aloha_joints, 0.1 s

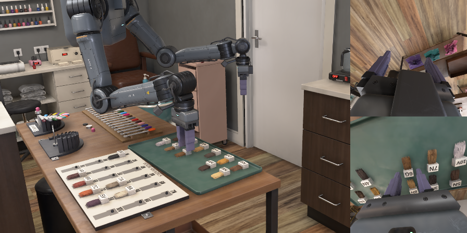R joints 6 7 25 101 14 -109 -75, 412 -464 36, 0 0 -100, -59 81 0, 41. L joints 34 -3 -7 67 5 -101 3, 614 183 56, 0 0 -100, 0 -100 0, 94. Torso joints 545. Base. Camera 573 -1651 511, -15 94 -30, 99 14 -7
[0.596, -0.058, -0.115, 1.166, 0.085, -1.766, 0.044, 1.00, 0.097, 0.130, 0.434, 1.755, 0.240, -1.908, -1.303, 0.44, 0.545, 0.000, 0.000, 0.000]

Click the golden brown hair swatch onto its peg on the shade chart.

[0.596, -0.058, -0.115, 1.166, 0.085, -1.766, 0.044, 1.00, 0.094, 0.120, 0.439, 1.731, 0.239, -1.875, -1.307, 0.44, 0.545, 0.000, 0.000, 0.000]
